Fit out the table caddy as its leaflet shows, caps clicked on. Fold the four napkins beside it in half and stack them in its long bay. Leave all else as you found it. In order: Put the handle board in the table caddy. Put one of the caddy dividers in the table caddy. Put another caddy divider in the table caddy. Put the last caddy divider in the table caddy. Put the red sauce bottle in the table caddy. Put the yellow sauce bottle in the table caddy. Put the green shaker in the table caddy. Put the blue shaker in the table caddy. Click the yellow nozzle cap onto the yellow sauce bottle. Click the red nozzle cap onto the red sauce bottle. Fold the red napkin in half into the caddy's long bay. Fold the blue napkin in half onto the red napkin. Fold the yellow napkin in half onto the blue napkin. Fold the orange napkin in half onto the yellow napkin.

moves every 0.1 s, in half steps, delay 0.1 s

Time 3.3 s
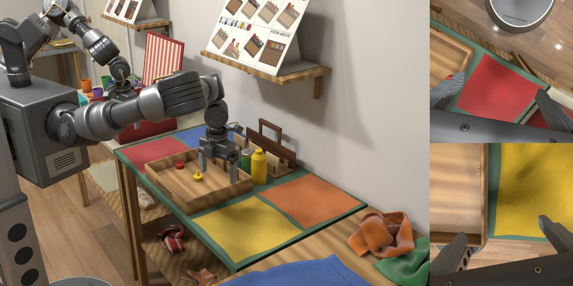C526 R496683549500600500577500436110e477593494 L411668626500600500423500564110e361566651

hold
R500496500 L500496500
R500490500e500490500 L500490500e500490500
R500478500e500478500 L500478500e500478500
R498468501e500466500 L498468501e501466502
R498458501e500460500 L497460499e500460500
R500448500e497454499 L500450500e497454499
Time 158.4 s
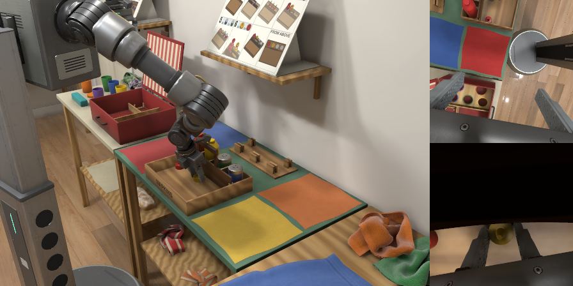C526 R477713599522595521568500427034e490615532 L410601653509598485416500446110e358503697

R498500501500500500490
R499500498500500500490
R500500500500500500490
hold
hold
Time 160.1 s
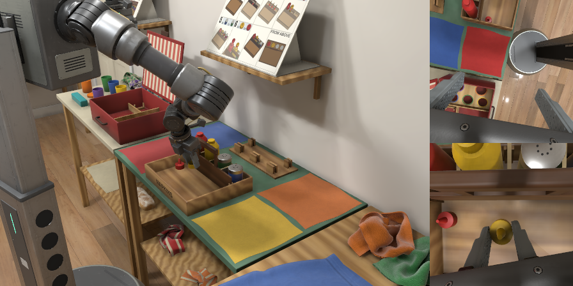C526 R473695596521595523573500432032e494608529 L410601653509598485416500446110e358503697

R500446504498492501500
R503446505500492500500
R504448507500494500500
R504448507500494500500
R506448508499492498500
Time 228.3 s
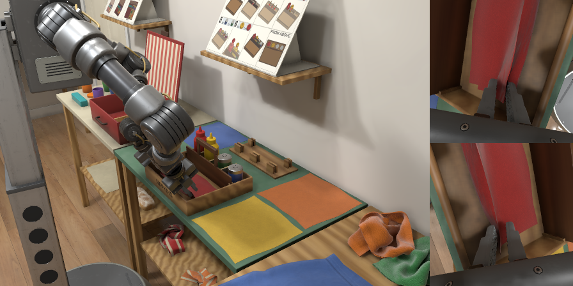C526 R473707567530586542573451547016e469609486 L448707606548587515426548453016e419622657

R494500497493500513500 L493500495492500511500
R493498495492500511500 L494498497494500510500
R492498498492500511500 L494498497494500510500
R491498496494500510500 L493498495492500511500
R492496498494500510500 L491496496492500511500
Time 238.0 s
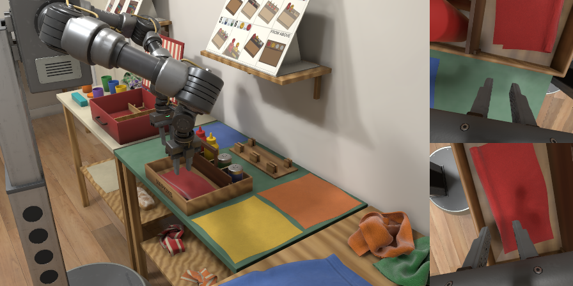C526 R465691577489598517584500554041e487597513 L449692636505600493416500446027e425593692

R489488531500500500508 L509498572500500500503
R489488531e509494534 L514504569503500501500
R489488531500500500508 L520510567
R488488533 L528516565
R488488533500500500507 L531518563
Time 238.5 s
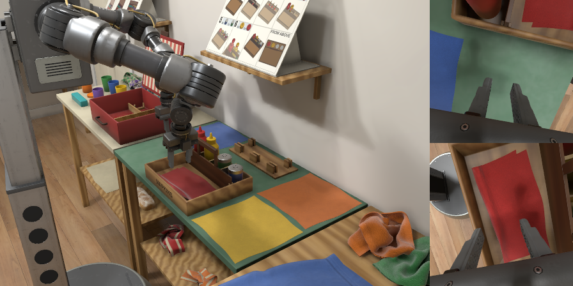C526 R462688585489598517584500554058e489596521 L452693654504600494416500446030e421591702

R488488533 L531520563501500502500
R489488531500500500508 L531520563503500501500
R489490531 L532520565
R489490531500500500507 L531520563
R489488531 L532520560
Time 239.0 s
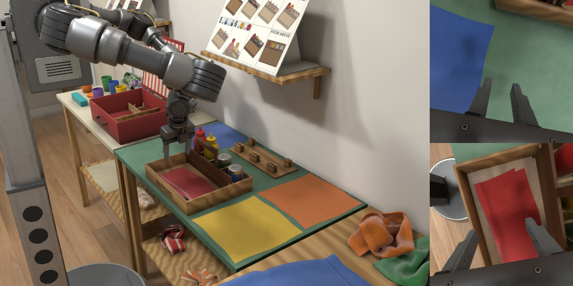C526 R459686594489598517584500554079e489596530 L461698670503600495416500446030e419592703

R488488533500500500508 L531524558503500501500
R488488533 L527532551
R489488531500500500506 L521540539
R492490527 L516544526
R492492523 L511546512
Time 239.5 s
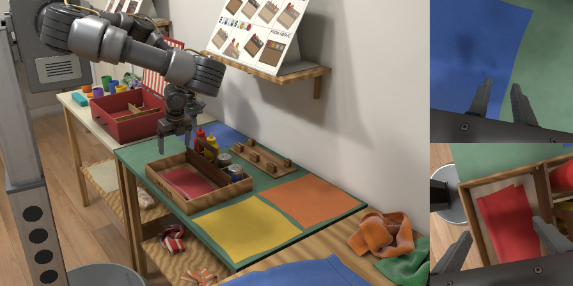C526 R456682602489598517584500554094e489595539 L468707683502600496416500446030e421597697

R493494517 L507538505
R495494512 L504526503
L501512502
R498498501501500502503
R500500500
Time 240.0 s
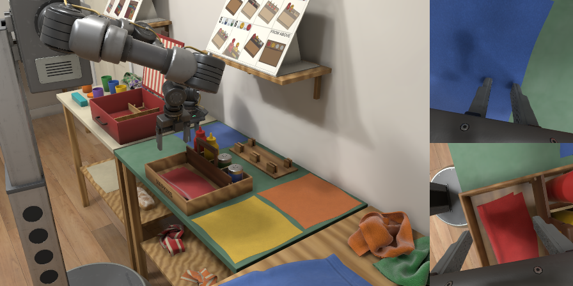C526 R455681605489598517584500554094e489595541 L469714684503600496416500446030e421602691

R500500500500500500500
hold
hold
hold
L500500500
L500502500
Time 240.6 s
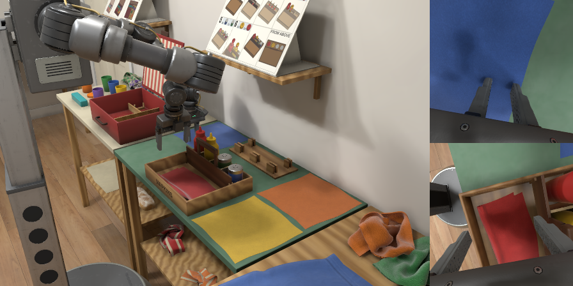C526 R455681605489598517584500554097e489595542 L469714685503600496416500446030e421602692

L500504500
L500504500
L499504498
L499504498
L500504500
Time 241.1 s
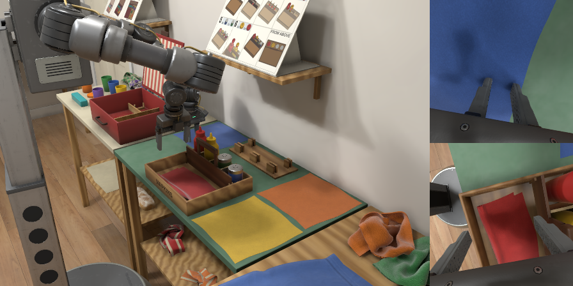C526 R455681605489598517584500554097e489595542 L469715684503600496416500446030e421603691

L500504500
hold
L499504498
hold
L499504498
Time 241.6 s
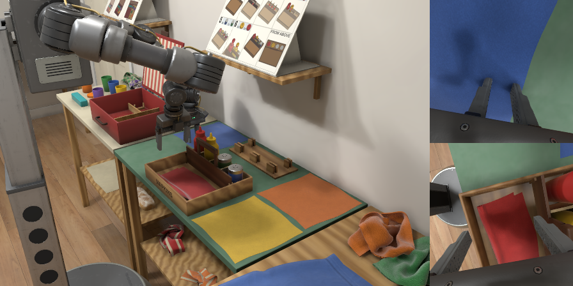C526 R455681605489598517584500554097e489595542 L469716684503600496416500446029e421604690

L500502500
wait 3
L500504500
hold
hold
L497502499
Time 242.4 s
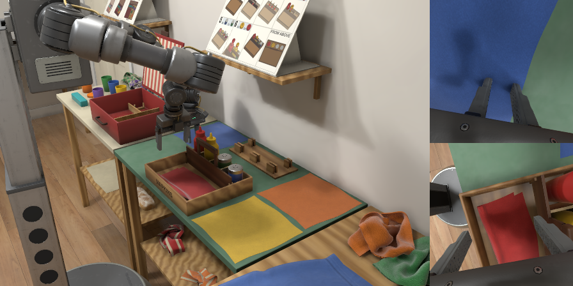C526 R455681605489598517584500554097e489595542 L469716684503600496416500446030e422604689

L496502497
L493504495
L486504491
L482504487
L477502487
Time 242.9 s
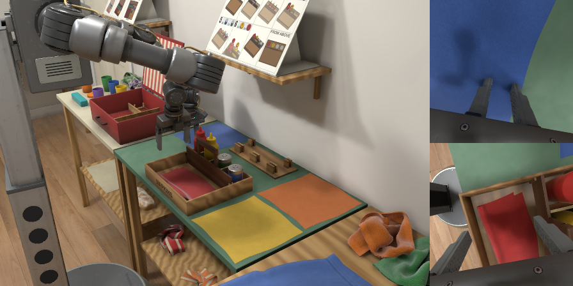C526 R455681605489598517584500554097e489595542 L468716683503600496416500446029e421604692

L475504486
L474504485
L473504483
L473504483
L473504483
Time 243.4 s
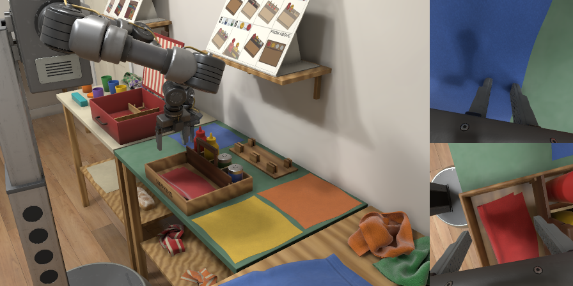C526 R455681605489598517584500554097e489595542 L462716680503600496416501446029e418603697

L474504485
L476504485
L480504488
L485504492
hold
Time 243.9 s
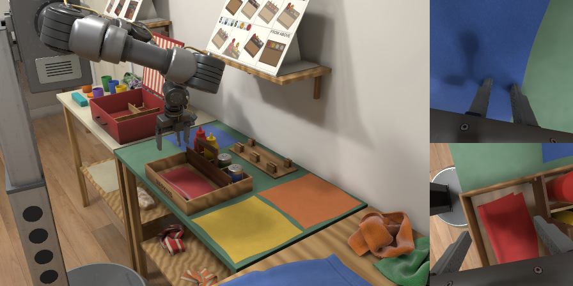C526 R455681605489598517584500554097e489595542 L457716677503600496416501446029e416603699

hold
hold
L494504497501500502500
L490502494502500504500
L484502491505500504500
L480504488506500506500
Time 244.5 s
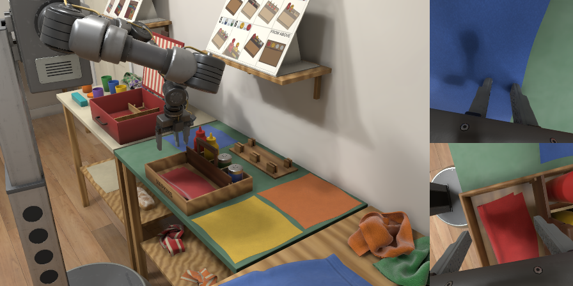C526 R455681605489598517584500554097e489595542 L456716676502600497416500446030e417603699

L474502485505500504500
L469502480
L464502479
L460502476
L456502473
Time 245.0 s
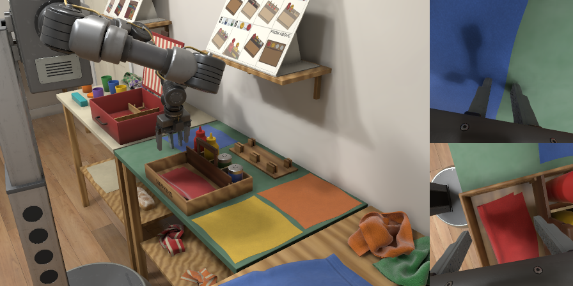C526 R455681605489598517584500554097e489595542 L449716671500600500416500446030e415603700

L455502470
L452502469
L452502469
L453502471
L450502470
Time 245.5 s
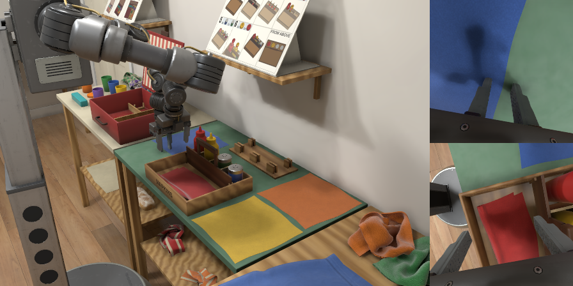C526 R455681605489598517584500554097e489595542 L438716664500600500416500446030e412606703

L451502472
L453502471
L455502470
L455502470
L456502473
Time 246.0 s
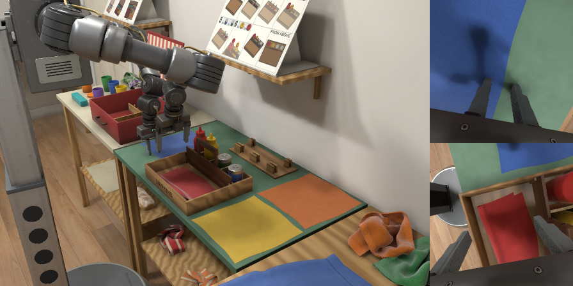C526 R455681605489598517584500554097e489595542 L426716657500600500416500446030e409609703

L460502476
L466502479
L470502482
L476502485
L484504491
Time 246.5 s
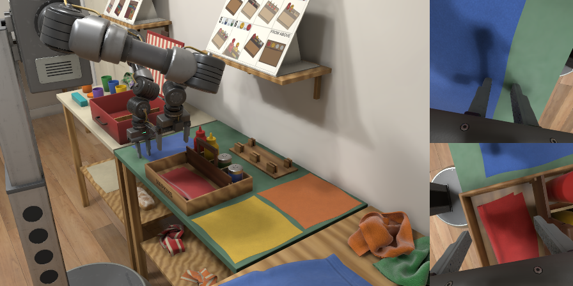C526 R455681605489598517584500554097e489595542 L418716651500600500416500446030e408611702

L487502493
L491502496
hold
hold
L496504497
L494504497
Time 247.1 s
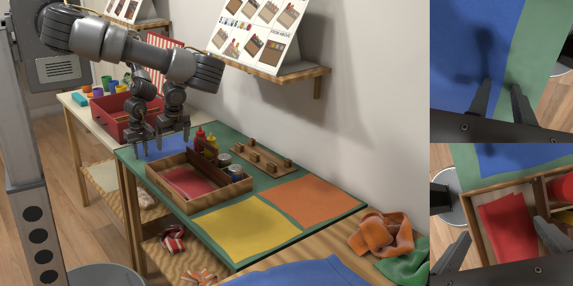C526 R455681605489598517584500554097e489595542 L416716650500600500416500446030e408612702

L487502493
L484502491
L484504491
L481504490
L480504488
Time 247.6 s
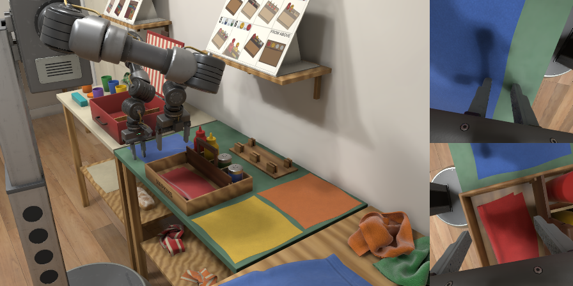C526 R455681605489598517584500554097e489595542 L414716649500600500416500446030e407613701

L480504488
L482502492
L485504492
L490504494
hold
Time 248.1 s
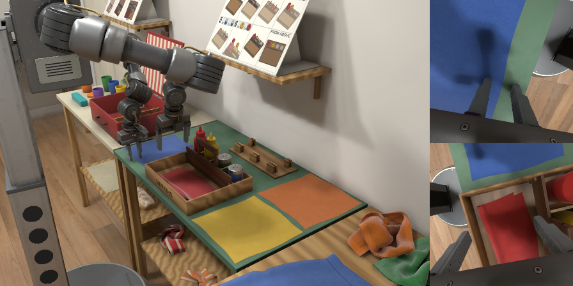C526 R455681605489598517584500554097e489595542 L410716647500600500416500446030e407614700

hold
hold
R498500505 L496496500
R497502515500500500497 L496488502
R493502526e497496529 L501476506
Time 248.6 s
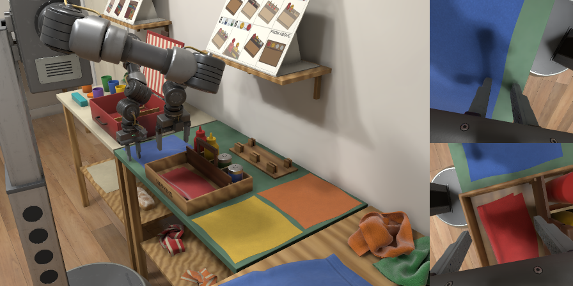C526 R455681607489598517584500554097e489595543 L410715646500600500416500446030e407614701

R494504535 L504468512500500500507
R492504545 L509466520
R490506549 L511470533497500499516
R489506551 L515476542
R490506553500500500496 L516484548497500499509
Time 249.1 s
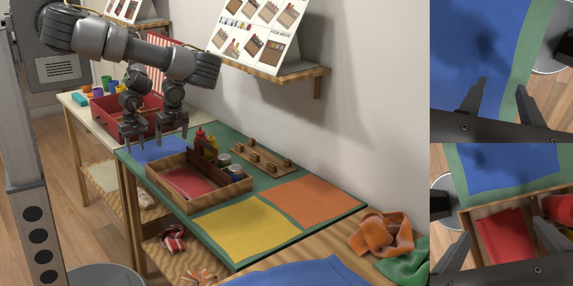C526 R453683618489598517584500554094e486596554 L412707653500600499416499446046e406607708

R491506552 L518486551497500499500
R492510549 L518486551496500497508
R492518545 L518486551496500497500
R494524544 L518486551496500497509
R495530541 L518486551
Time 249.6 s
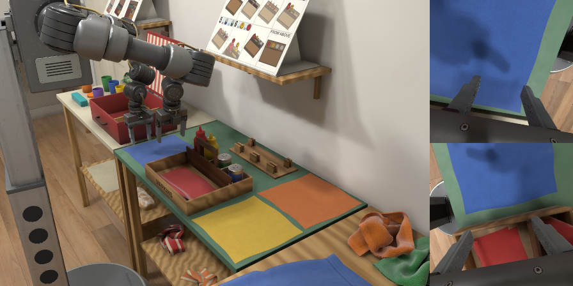C526 R451687630488598517584501554090e481599566 L417704666502600496416499446072e399600719

R494534540 L519486549497500499509
R495538537 L518488551497500499500
R496536536 L518486551496500497506
R495532534 L515488544
R495526530 L513490538497500499503
